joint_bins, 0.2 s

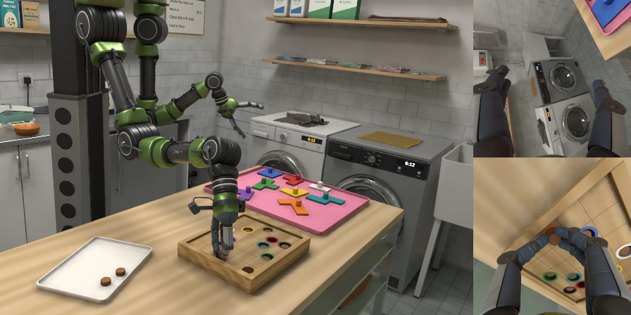R joints 35 27 78 -21 -70 -147, 559 -595 51, 0 0 -100, -40 91 0, 11, tips 0 -13 144, 12 13 146, -12 16 146. L joints 4 -8 138 -2 -106 5, 519 271 194, 88 16 -44, -44 -8 -90, 126, tips 0 75 145, 12 -74 147, -12 -74 147. Torso joints 661. Base. Camera 685 -1443 548, -12 95 -29, 99 15 7

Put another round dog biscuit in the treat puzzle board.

128 128 129 128 128 127 0 128 128 128 128 129 129 128 129 128 128 128 128 128 128 128 255 128 128 128 128 128 128 128 128 128 128 128 128 128
